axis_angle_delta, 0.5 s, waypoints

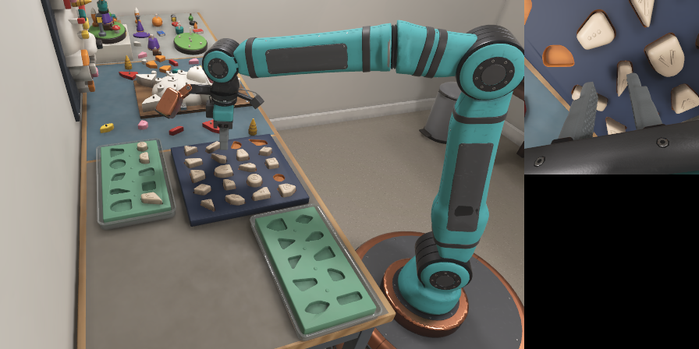R 623 -342 78, 0 0 -100, 30 95 0, 32. Base. Camera 824 493 673, -27 -72 -64, -95 31 6

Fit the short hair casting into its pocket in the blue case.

position: 14.4 -1.9 0.1; rotation: 0.00 0.00 -1.00 47.5
base: 0.0 0.0 0.0
